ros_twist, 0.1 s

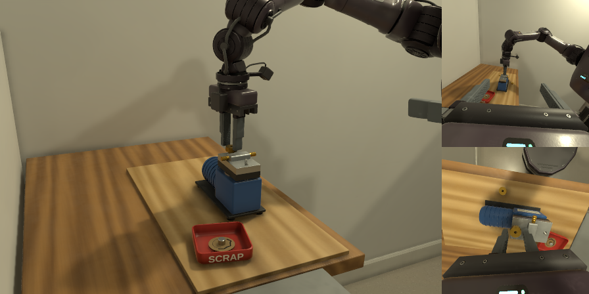R 569 -280 152, 0 0 -100, -19 98 0, 31. L 513 173 334, -3 -99 -10, -100 2 7, 110. Base. Camera 963 470 434, -42 -85 -33, -90 44 1

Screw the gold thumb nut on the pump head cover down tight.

right_twist: {linear: {x: 0.000, y: 0.001, z: 0.004}, angular: {x: -0.01, y: 0.00, z: 2.17}}
right_gripper: {position: 0.031}
left_twist: {linear: {x: 0.000, y: 0.000, z: 0.000}, angular: {x: 0.00, y: 0.00, z: 0.00}}
left_gripper: {position: 0.110}
cmd_vel: {linear: {x: 0.000, y: 0.000}, angular: {z: 0.00}}
